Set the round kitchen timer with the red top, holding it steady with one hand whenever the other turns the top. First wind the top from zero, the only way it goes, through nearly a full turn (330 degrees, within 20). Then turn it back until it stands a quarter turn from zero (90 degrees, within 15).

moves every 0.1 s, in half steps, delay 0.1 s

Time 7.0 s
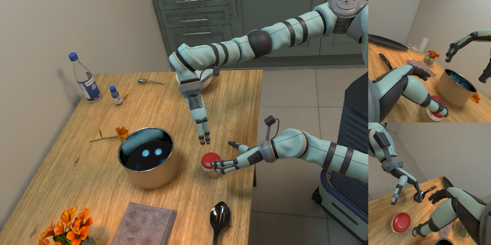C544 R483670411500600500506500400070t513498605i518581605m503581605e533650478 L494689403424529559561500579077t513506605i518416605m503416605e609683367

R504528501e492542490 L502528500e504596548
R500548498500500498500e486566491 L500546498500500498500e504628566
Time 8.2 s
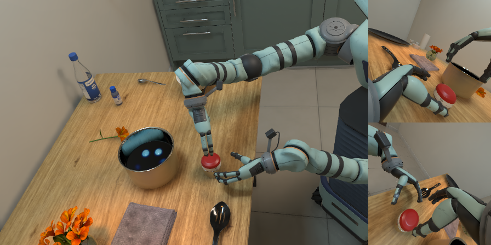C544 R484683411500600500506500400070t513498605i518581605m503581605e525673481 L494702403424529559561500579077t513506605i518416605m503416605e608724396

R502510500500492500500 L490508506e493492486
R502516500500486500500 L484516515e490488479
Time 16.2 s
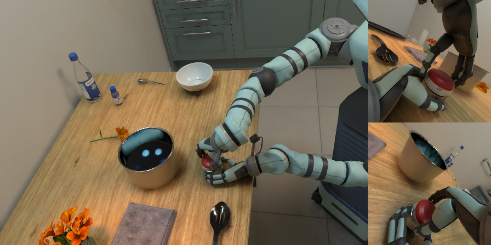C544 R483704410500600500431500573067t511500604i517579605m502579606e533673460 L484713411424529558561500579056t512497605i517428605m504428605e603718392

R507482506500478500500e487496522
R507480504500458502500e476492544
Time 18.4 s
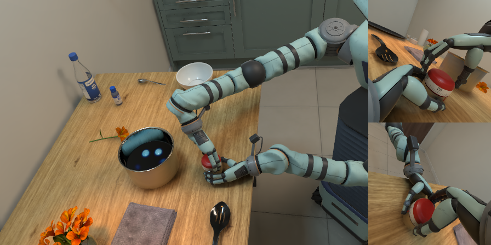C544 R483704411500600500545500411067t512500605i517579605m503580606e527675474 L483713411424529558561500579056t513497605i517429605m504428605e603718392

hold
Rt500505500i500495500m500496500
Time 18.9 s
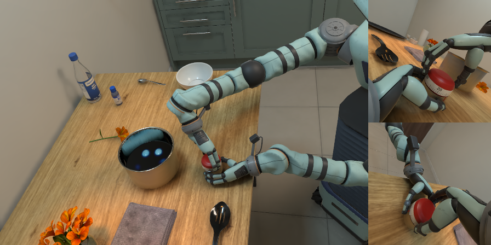C544 R483704411500600500544500410059t513504605i517576605m503576606e526675475 L483713411424529558561500579056t513497605i518429605m503428605e603718392

Rt500505500m500495500
Rt500501500i500499500m500500499
Rt500505500i500494500m500499499
Rt501510500i499491500m500497499
Rt501514500i499489500m500495500
hold
R506496501500510500500t501514499i500489500m500494500
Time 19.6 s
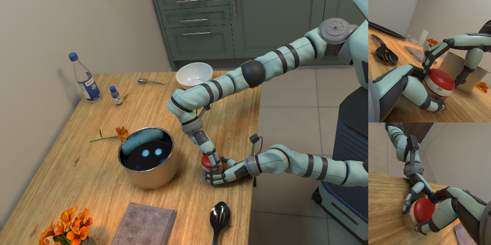C544 R483704411500600500544500410056t513506605i518575605m503574605e526675475 L483713411424529558561500579056t513497605i518429605m503428605e603718392

R506496501500532500500
R506496501500558500500
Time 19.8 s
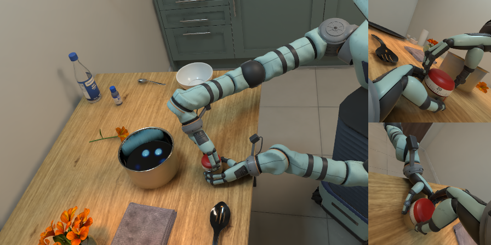C544 R483704411500600500542500409056t512506605i518574605m503574605e526676476 L483713411424529558561500579056t513497605i518429605m503428605e603718392

R503496503500580500500t501515499
R506494501498594500500
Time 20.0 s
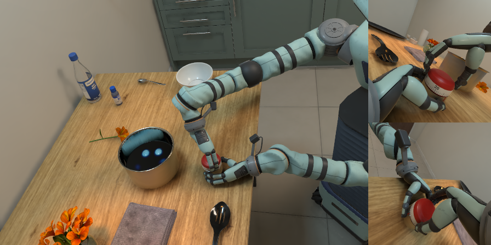C544 R483704411500600501513501401056t512506605i518574605m503573605e525683487 L483713411424529558561500579056t513497605i518429605m503428605e603718392

R506496501498598500500
R506496499498598500500
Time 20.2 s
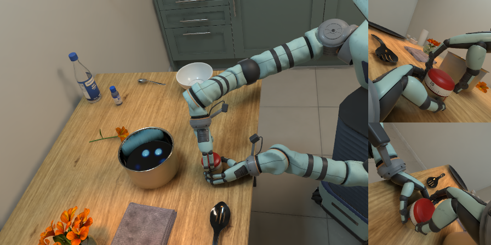C544 R483704412500600501477501403056t511506604i518574605m503573605e524684493 L483713411424529558561500579056t513497605i518429605m503428605e603718392

R506496499500598500500e498496502
R505496497500598500500
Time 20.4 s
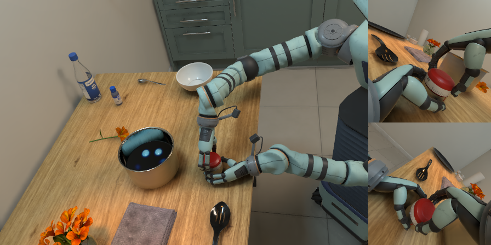C544 R483704412500600500443501418056t511506604i518574605m503574605e524683495 L484713411424529558561501579056t513497605i518429605m503428605e603718392

R505496497500598502500t503514499
R505494497500598502500
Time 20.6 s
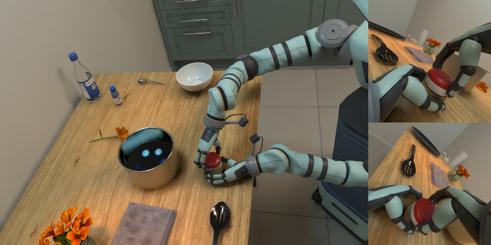C544 R484704412501600500417501445056t511506604i518574605m503574605e524682492 L484713411424529558561500579056t513497605i518429605m503428605e603718392

R503496497500600500500
R503496497500600500500
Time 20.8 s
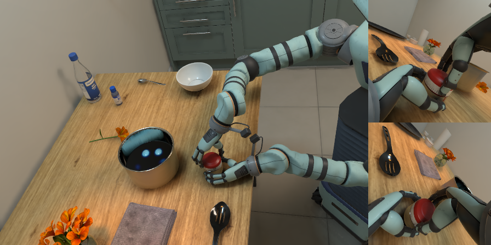C544 R484704412501600500402501480056t512506604i518574605m503573605e524679485 L484713411424529558561500579056t513497605i518429605m503428605e603718392

R505496497502598502500
R505496497502594500500 Lt500478499m501508499
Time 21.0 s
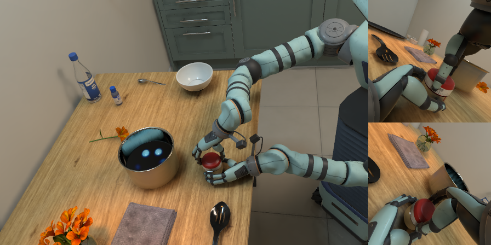C544 R483704411501600499400501508056t512505604i518574605m503573605e525678481 L484713411424529558561500579056t513497605i518429605m503428605e603718392

R505496497502584500500e527446418
R505496497502568500500t504515500i499490500e528438430
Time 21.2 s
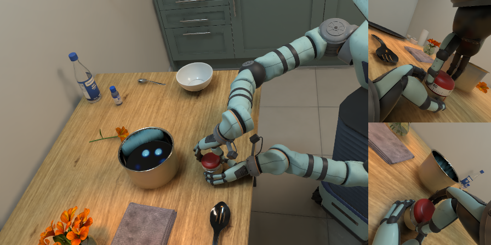C544 R483704411501600499413501550056t511506604i518574605m503573605e528671468 L484713411424529558561500579056t513497605i518428605m503428605e603718392

R504494499502552502500
R504494499500534502500e522476456
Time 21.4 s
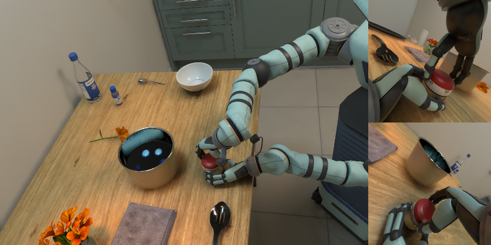C544 R483704411500600500424500565056t511506604i518574605m503573605e530668465 L484713410424529558561500579056t513496605i518428605m504428605e603718392

hold
hold
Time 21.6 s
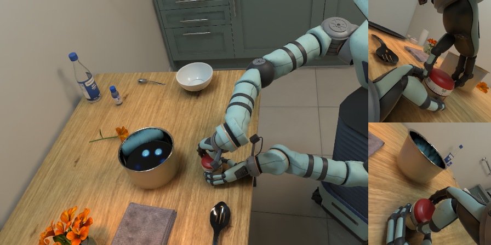C544 R483704411500600500434500575056t511506605i517574605m503574605e532665461 L484713410424529558561500579056t513496605i518428605m504427605e603718392

hold
R504494501500478500500e492498517
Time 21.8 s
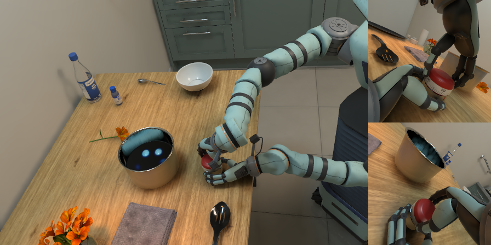C544 R483704411500600500435500576056t511506605i517574605m503574605e532664461 L484713410424529558561500579056t513496605i518428605m504427605e603718392

R504494501500452500500
R505496503500428500500
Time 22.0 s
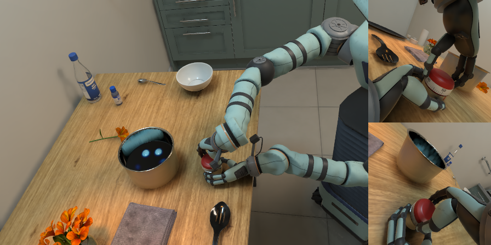C544 R483704411499600500430500571056t512506605i517574605m503574605e531664463 L483713410424529558561500579056t514496605i518428605m504427605e603718392

R505498503500412498500
R504496501500404498500
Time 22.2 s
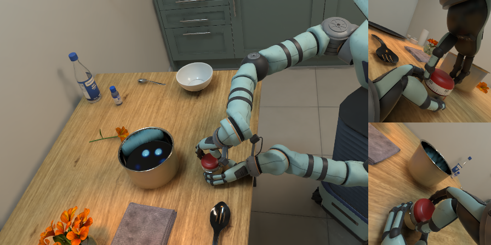C544 R484704411500600500410500543056t513506605i517575605m503573605e526667476 L483713410424529558561500579056t513496605i518428605m504427605e603718392

R502496500500402500500
R504496501500402500500
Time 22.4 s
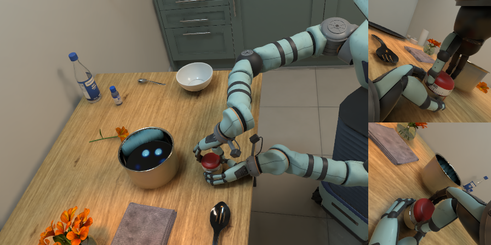C544 R484704411500600500401500517056t514506605i517575605m503573605e525668480 L484713410424529558561500579056t513496605i518428605m504427605e603718392

R504496501500404500500
R502496500498404500500
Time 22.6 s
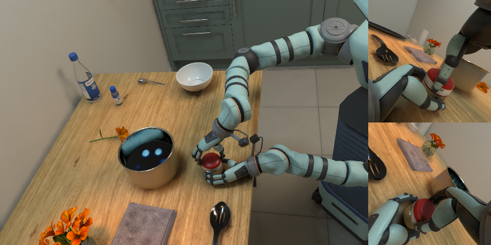C544 R484704411500600501405500470056t514506605i517575605m503573605e523673492 L484713411424529558561500579056t513496605i518428605m504427605e603718392

R502496500498404498500t500514499
R502496500500414500500
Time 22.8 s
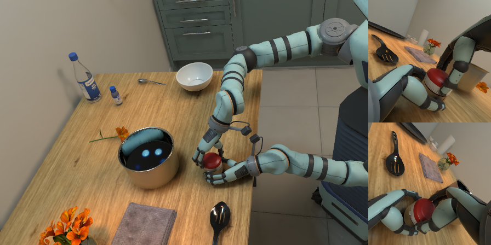C544 R484704411500600500422500438056t514506605i517575605m503573605e523675497 L484713411424529558561500579056t513496605i518428605m504427605e603718392

R502496500500426500500
R502496500500442500500
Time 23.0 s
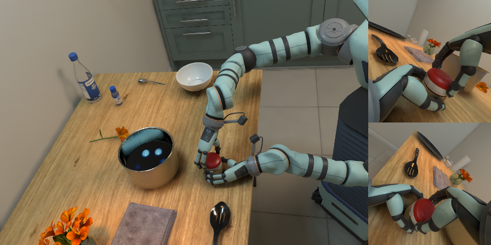C544 R483704411500600500439500421056t513506605i517575605m503573605e523676498 L484713411424529558561500579056t513496605i518428605m504427605e603718392

R504496501500460500500
R504496501500480500500
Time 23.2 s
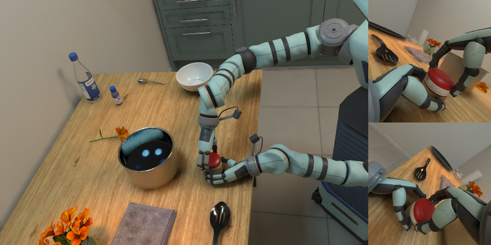C544 R483704411500600500459500409056t513506605i517574605m503573605e523678497 L484713411424529558561500579056t513496605i518428605m504427605e603718392

hold
hold
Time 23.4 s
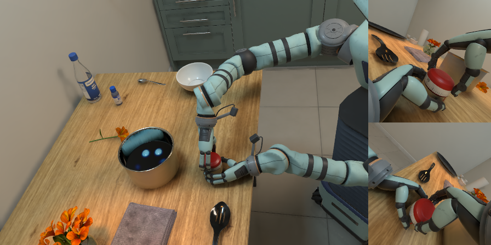C544 R483704412500600500468500405056t513506605i517574605m503573605e523678497 L484713411424529558561500579056t513497605i518428605m504428605e603718392

Rt500511500i500492500m501496500
Rt500504500i500497500m500499500
Rt500499500i500501500m500501500
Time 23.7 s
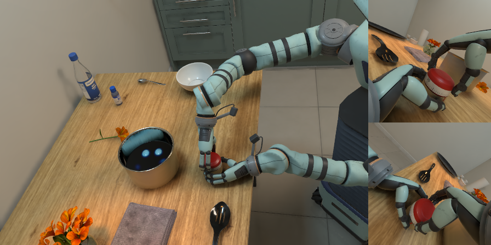C544 R483704412500600500467500406056t512505605i517575605m503574606e523678497 L484713411424529558561500579056t513497605i518428605m504428605e603718392

Rt500499500i500501500m500501500
Rt500498500i500502500m500502500
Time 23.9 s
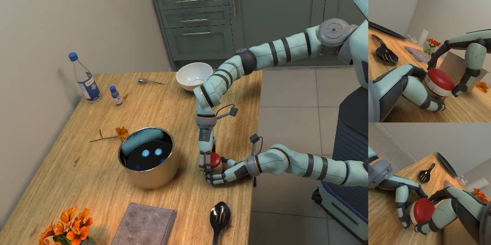C544 R483704412500600500467500406059t512504605i517576605m503575605e523678497 L483713411424529558561500579056t513497605i518428605m504428605e603718392

Rt501498500i500502500m500502500
Rt501496500i500504500m500504500
Ri500502500m500504500
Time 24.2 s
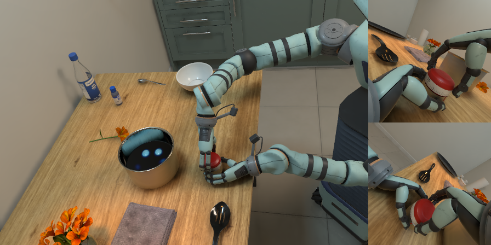C544 R483704412500600500467500406062t513503605i517577605m503576606e523678497 L483713411424529558561500579056t513497605i518428605m504428605e603718392

hold
Rm501501500
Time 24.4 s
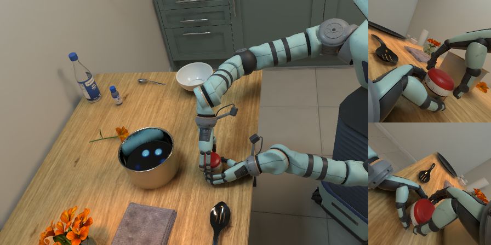C544 R483704412500600500467500406067t513500605i517579605m502579606e523678497 L483713411424529558561500579056t513497605i518428605m504428605e603718392

R504494499500502500500
R504486499500516500500
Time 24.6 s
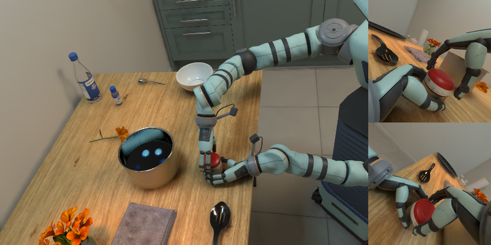C544 R483704411500600500467500406067t513500605i517579605m503580606e523678497 L483713411424529558561500579056t513497605i518428605m504428605e603718392

R502480500500532502500
R504484501500554502500
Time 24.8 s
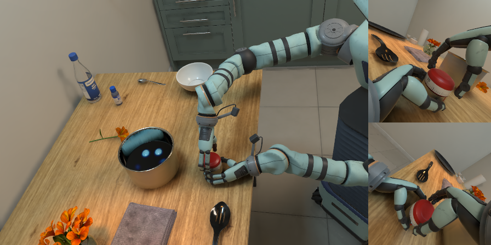C544 R483703412500600500459500409067t513500605i517579605m503580606e523677497 L483713411424529558561500579056t513497605i518428605m504428605e603718392

R504492499500572500500
R504496499500584500500
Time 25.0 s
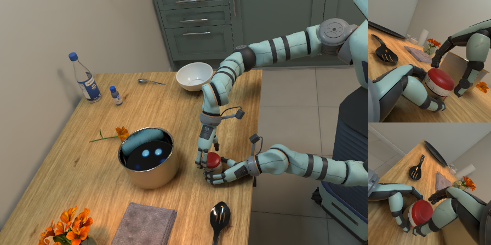C544 R483702412500600500433500426067t513500605i517579605m503580606e523674498 L483713411424529558561500579056t513497605i518428605m504428605e603718392

R505496497500592500500
R505494497500590500500
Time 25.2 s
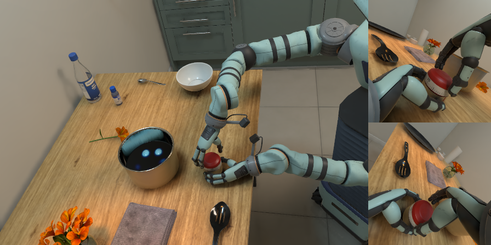C544 R484702411500600500412500453067t513500605i517579605m504580606e523672494 L483713411424529558561500579056t513497605i518428605m504428605e603718392

R502496498500580502500
R502504498500562502500
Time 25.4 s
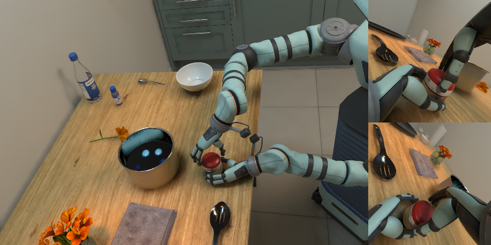C544 R483702411500600499401500483067t513500605i517579605m504580606e523670489 L483713411424529558561500579056t513497605i518428605m504428605e603718392

R504512499502544500500
R504510499502522500500
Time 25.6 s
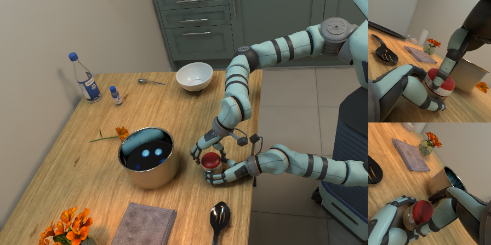C544 R484703411500600499400500497067t513500605i517579605m504580606e523669486 L483713411424529558561500579056t513497605i518428605m504428605e603718392

hold
hold
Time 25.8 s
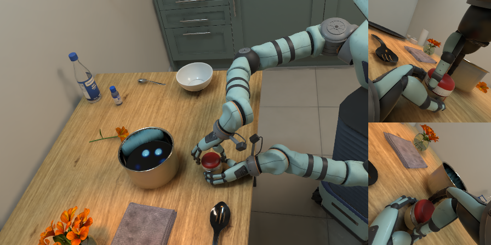C544 R483704411500600500400500503067t513500605i517579605m504580606e524669484 L483713411424529558561500579056t513497605i518428605m504428605e603718392

R504496501500500500500
hold
Rt500501500i501497500m500498500
Rt500504500i501495500m500496500
Ri500495500m500496500 Lt502478498
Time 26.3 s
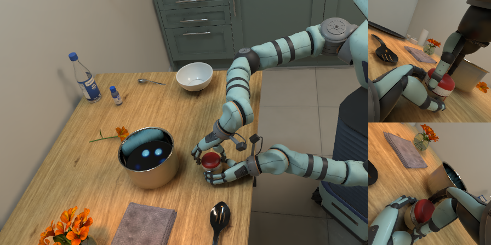C544 R484704411500600500400500503065t513500605i518577605m504579606e524669484 L483713411424529558561500579056t513497605i518428605m504428605e603718392

Rt500504500i500495500m500495500
Rt500503500i499500500m500495500
Rt500504500i500501500m500499500
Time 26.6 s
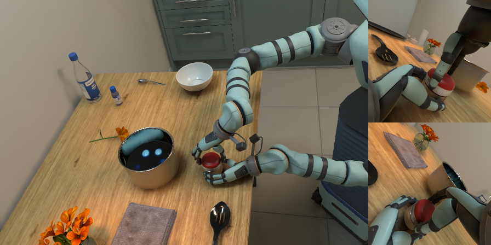C544 R483704411500600500400500503059t513503605i518575605m504575606e524669484 L483713411424529558561500579056t513497605i518428605m504428605e603718392

Rt500502500i500497500
Rt500507500i500492500m500497499
Rt500512500i500489500m500495499
Rm500495499
